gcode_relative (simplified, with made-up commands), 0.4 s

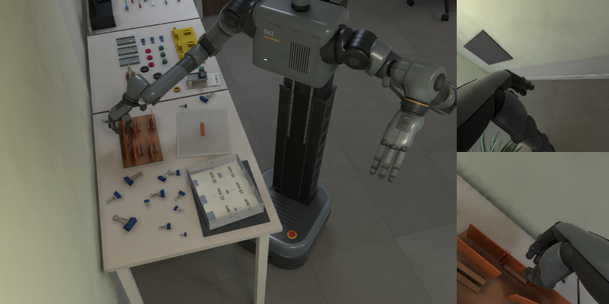R 416 -581 81, 0 -1 -100, 77 -64 0, 15, tips 17 31 123, 25 63 125, 6 63 125, -13 40 67. L 420 438 501, 0 0 -100, -100 0 0, 96, tips 17 13 122, 29 -106 123, 6 -107 125, -18 -107 121. Base. Camera 1275 520 1383, -56 -37 -74, -53 85 -3

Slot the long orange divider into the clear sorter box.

T1 G91 G1 X0.9 Y0.5 Z-25.4 A0.2 B0.2 C0.0 S16.0
